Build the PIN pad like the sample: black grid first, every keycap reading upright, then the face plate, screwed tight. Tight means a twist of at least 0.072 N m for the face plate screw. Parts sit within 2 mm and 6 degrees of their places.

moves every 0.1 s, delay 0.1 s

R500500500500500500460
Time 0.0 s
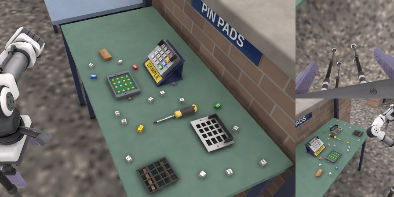C546 R426655341500600500501500400110e407623424

R507505502500500500460
R519513505500499500460
R534523510500496500500
R547532513500493500461
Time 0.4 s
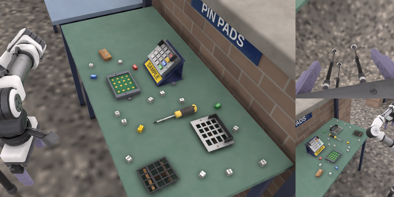C546 R431658342500600501502501400092e408625425

R555537515500490499500
R558539516500489499500e509519503
R559539516499488499500e510518500
R559539516499488499500e513519497
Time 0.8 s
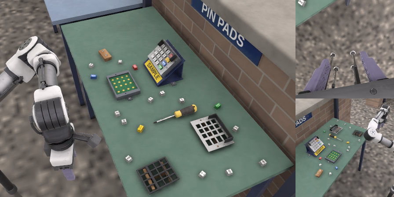C546 R452673348500600501515501401060e412633426

R559540516500487499500e515520495
R559540517500488499500e517520492
R560540516500488499500e518521489
R560539516500488499500e520523486
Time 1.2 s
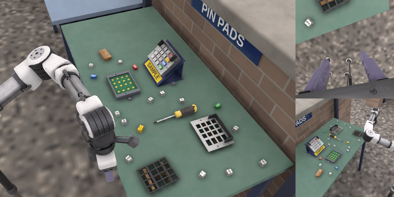C546 R475689354499600500531500405060e418641424

R558539516500488499500e520523484
R556538516500490499500e520523482
R546535513500493499500e516518483
R532529508500496499500
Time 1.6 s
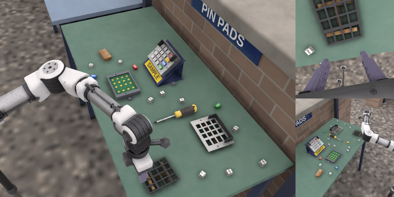C546 R497705361499600500545501411060e426650418

R517519504
hold
hold
R500499500500500499500
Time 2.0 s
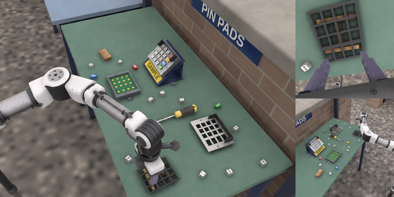C546 R503711362499600500547500412060e429655414

hold
R500501500
R498505501
R497510502
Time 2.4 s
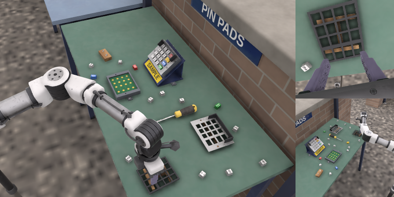C546 R503712362500600500547500412060e429655414

R498513502
R499514501
R500514500
R500514500
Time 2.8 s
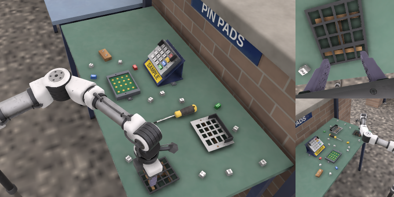C546 R502717363500600500547500412060e429657416

R500511500
R500509500
R500508500
R500508500
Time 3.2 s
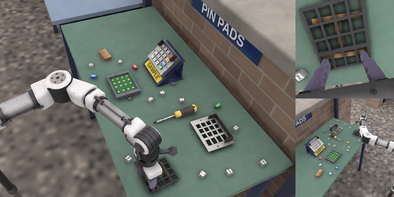C546 R502721363500600500547500412060e429660416

R500505500
hold
hold
R500500500500500500485
hold
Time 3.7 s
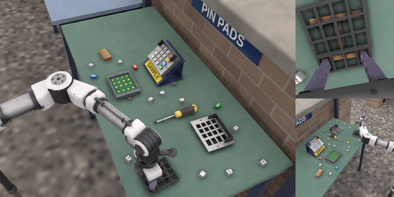C546 R502723363500600500547500412060e429661416

hold
hold
R500498500
R500491502500499500493e498491501
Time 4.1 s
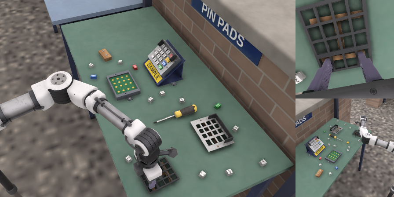C546 R502723363500600500547500412051e429661416

R498483508500498500500
R494479526500494500500
R489482544500488500500
R486489560500480500500e470492535
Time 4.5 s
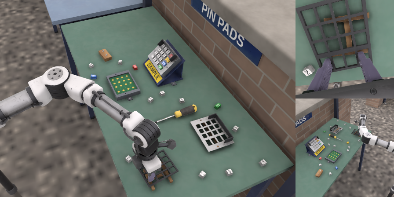C546 R501716369500600500552500415051e427657418

R485495567499474500500e467495536
R484499570499471500500e466497534
R484500569500470500500e466498530
R484501569500470501500e466497526
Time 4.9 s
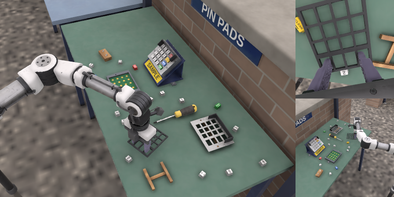C546 R495714395501600499579499438051e414655433

R484500570500470501500
R484500570500470500500
R484500570500470500500e473500517
R484500570500470500500e475498514
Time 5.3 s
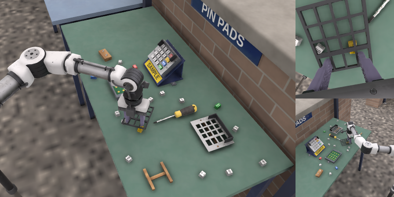C546 R488715423500600500597500475051e401655442

R484499570500470500500e479497511
R484499570501470500500
R485500569501471500500
R485501567500475500500e491504505
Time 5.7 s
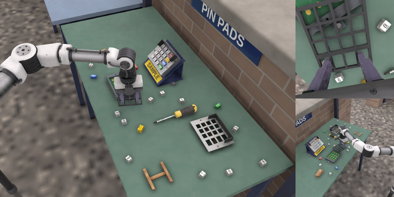C546 R482714451500600500599500517051e392655447

R486503562500481500500e496504503
R489507547501489500500e497503501
R494510529501495500500
R498508512
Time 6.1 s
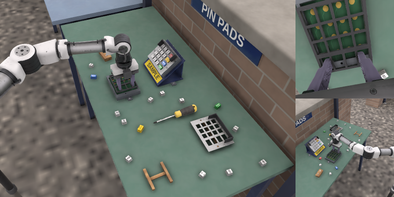C546 R477717473500600500592500540051e389657448

hold
R500500500
hold
hold
R499502499501500501500
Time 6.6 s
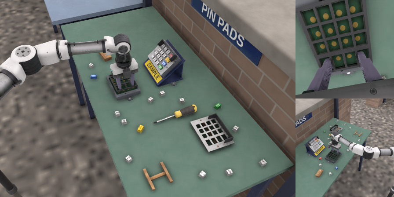C546 R476718475500600500592500540051e390658448

R497505498503500504500
R497507497503500505500
R501506497
R503505498499500499500
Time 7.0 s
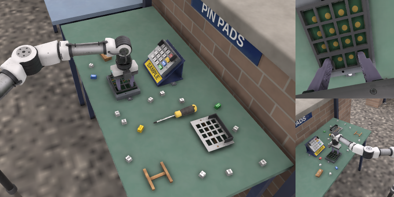C546 R476719474496600503592503540051e391658448

R502505499498500497500
R500504500498500496500
R500503500499500496500
R499502500
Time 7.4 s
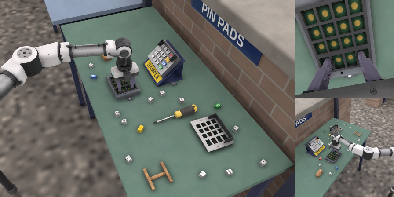C546 R476721474499600501592501540051e390659449

hold
hold
R500501500500500500510
R500501500500500500508
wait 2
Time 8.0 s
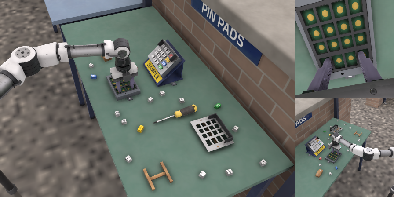C546 R476722474501600501592499540051e388660449

hold
hold
R500499500
R500492500
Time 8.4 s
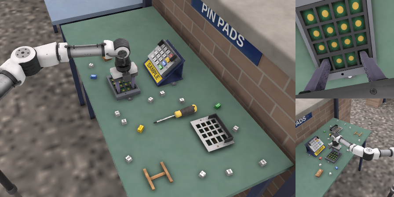C546 R476722474501600501592499540059e388660449

R500480500
R500472500
R500471500e501483497
R501480500
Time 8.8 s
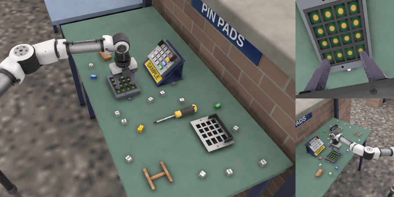C546 R476714474501600501592499540059e388657449

R500490500
hold
hold
hold
B501500501
